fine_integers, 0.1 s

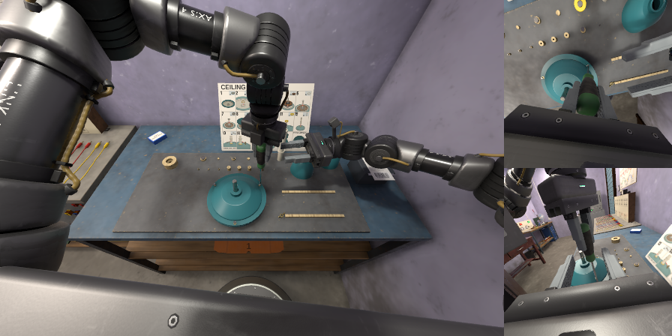R 510 -62 217, -18 98 -6, 98 19 0, 50. L 491 14 218, 0 0 -100, -39 -92 0, 29. Base. Head 6 50. Camera 127 7 587, 64 6 -77, 10 -100 0
50961,-6199,21730,-11113,-13384,-10446,5049,49130,1360,21764,30793,-6175,33,2919,0,0,0,991,8716

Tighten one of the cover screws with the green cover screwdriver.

50955,-6191,21722,-11090,-13395,-10453,5049,49120,1149,21797,31315,2531,35,0,-6,-1,1,985,8716
